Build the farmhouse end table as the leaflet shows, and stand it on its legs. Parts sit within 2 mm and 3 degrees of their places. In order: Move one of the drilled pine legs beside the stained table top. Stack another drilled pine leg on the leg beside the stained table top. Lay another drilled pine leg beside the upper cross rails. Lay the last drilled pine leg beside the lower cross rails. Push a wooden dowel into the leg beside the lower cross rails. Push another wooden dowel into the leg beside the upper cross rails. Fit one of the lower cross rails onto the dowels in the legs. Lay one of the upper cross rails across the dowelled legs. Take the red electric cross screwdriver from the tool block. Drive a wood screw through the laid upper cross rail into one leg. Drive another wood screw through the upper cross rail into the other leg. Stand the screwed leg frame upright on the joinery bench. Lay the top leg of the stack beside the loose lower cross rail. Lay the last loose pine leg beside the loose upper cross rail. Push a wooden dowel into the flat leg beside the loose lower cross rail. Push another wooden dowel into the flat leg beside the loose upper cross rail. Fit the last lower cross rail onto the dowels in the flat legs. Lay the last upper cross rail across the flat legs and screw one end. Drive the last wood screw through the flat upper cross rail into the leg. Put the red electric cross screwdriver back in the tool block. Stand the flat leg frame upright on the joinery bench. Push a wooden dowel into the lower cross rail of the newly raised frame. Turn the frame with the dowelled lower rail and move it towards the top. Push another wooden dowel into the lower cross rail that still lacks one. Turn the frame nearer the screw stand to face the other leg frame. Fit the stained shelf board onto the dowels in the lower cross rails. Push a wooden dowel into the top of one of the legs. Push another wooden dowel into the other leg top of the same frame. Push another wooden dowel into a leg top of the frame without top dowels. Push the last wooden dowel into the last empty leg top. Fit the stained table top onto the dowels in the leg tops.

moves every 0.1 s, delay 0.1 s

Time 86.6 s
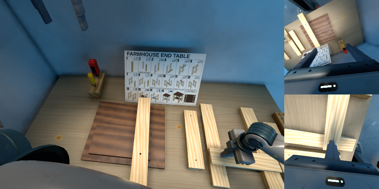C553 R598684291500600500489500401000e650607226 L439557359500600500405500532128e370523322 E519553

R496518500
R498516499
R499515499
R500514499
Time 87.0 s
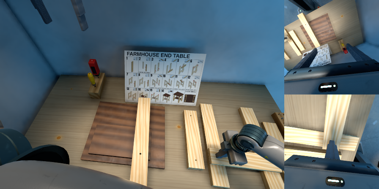C553 R596689291500600500489500401000e649609226 L439557359500600500405500532128e370523323 E519553

R500515499
hold
hold
hold
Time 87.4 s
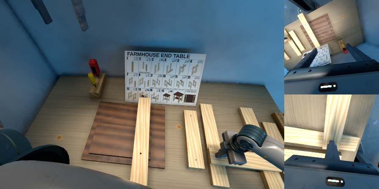C553 R597690292500600500489500401000e650609227 L439558360500600500405500532128e371523324 E519553

hold
hold
R500509499
R500502499
R500492499
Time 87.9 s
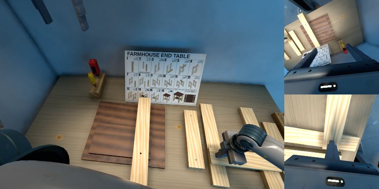C553 R596689292500600500489500401000e650609227 L439558360500600500405500532128e371523324 E519553

R499481500500498500540
R497476502501494500540
R494477505501489500540
R490485510500482500540
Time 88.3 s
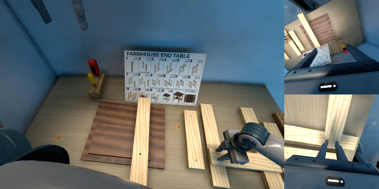C553 R595684291500600500494500400040e650607227 L439557359500600500405500532128e370523322 E519553

R486490515500475500540
R483492520500468500533e494499531
R481493522500463500500e493498535
R479492524500460500500
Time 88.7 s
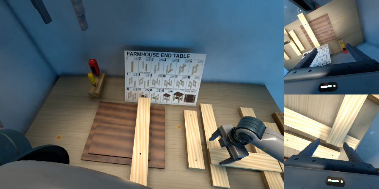C553 R590681297500600500524500403102e648607235 L439557359500600500405500532128e370523323 E519553

R479492524500459500500
R478491525500459500500
R479491525500459500500
R478492525500459500500
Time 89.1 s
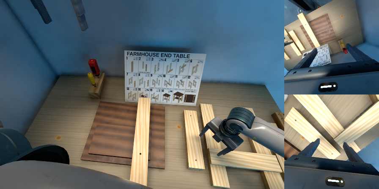C553 R584679305500600500563500423102e645606247 L439557359500600500405500532128e370523322 E519553

R478492525500458500500
R478492525500459500500
R479492525501460500500
R481492522500464500500e489489532
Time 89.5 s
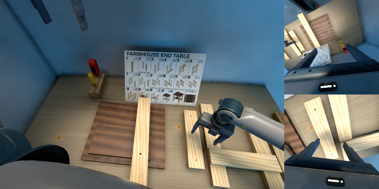C553 R577677313500600500590500457102e641605258 L439557359500600500405500532128e370523322 E519553

R483493519500468500500
R488494514500476500500
R492496509500483500500
R496498504
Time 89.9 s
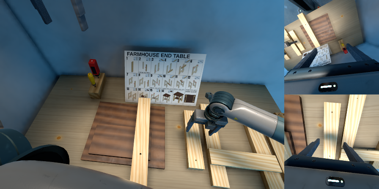C553 R573675318500600500599499486102e638602265 L439558359500600500405500532128e370523322 E519553

R498499502
hold
hold
hold
hold
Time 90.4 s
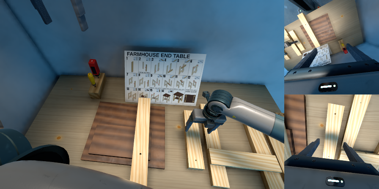C553 R572675319500600500599500490102e638602266 L439558359500600500405500532128e370523322 E519553

hold
R501499498
R502500498
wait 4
R500503499
R500509498
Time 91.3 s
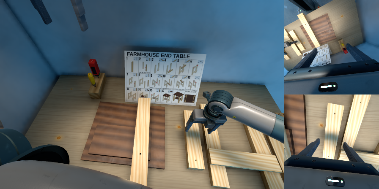C553 R572675319500600500599500489102e638602266 L439558359500600500405500532128e370523322 E519553

R499520498
R499529498501499501500
R499534498
R500535498
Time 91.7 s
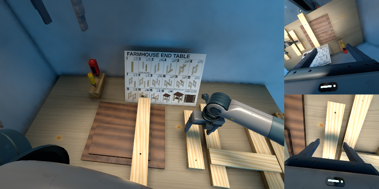C553 R572682319500600500599500490102e637605264 L439558359500600500405500532128e370523322 E519553

R500533498
R500532498
R500526499
R500520499
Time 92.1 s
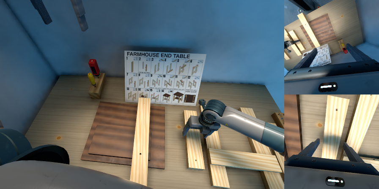C553 R572692318500600500600500490102e635610263 L439558359500600500405500532128e370523322 E519553

R500512499
hold
hold
R500500499500500500460
